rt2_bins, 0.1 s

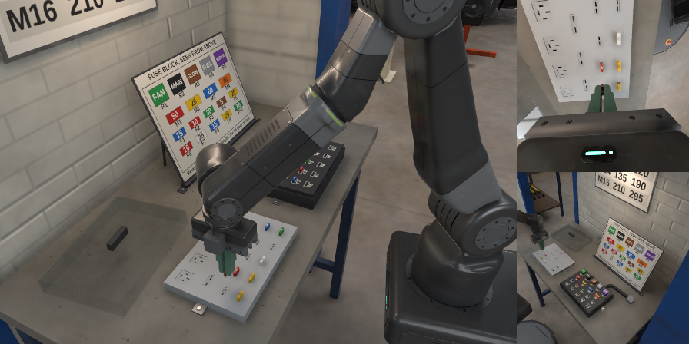R 486 137 55, 0 0 -100, -98 18 0, 4. Base. Camera 279 631 653, 23 -79 -58, -96 -27 -1

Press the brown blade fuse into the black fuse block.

0 125 110 132 128 128 128 255 128 128 128
